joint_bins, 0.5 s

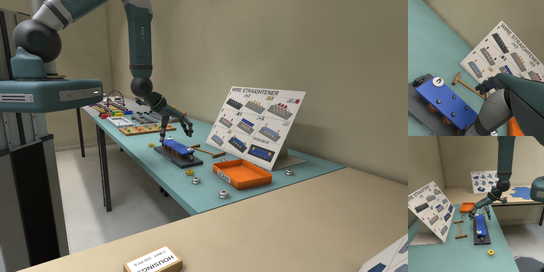R joints -39 42 139 -43 -1, 374 275 86, 7 5 -100, 77 64 8, 96, tips 15 -12 123, 23 105 125, 6 106 125. Torso joints 730. Base. Camera 631 -688 331, -14 96 -24, 99 15 0

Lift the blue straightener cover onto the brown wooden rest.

128 144 121 119 128 176 128 144 129 128 112 129 128 115 128 128 128 128 128
